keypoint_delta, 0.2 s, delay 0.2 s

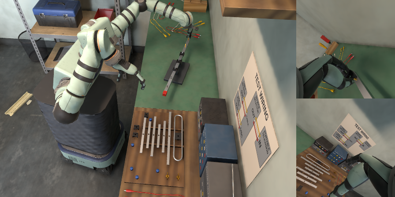R -70 679 666, 0 100 0, 95 0 -30, 81, tips 13 -10 103, 18 89 104, 3 90 105. L 273 1000 1430, 1 100 2, -38 2 -92, 16, tips 13 -24 104, 18 -53 105, 3 -53 106. Base. Camera 1134, 0 76 65, 100 1 0

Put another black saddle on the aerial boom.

R500500500t500500500i500500500 L500509500505499513494500485t501479493i500513496m500509496 B500500500
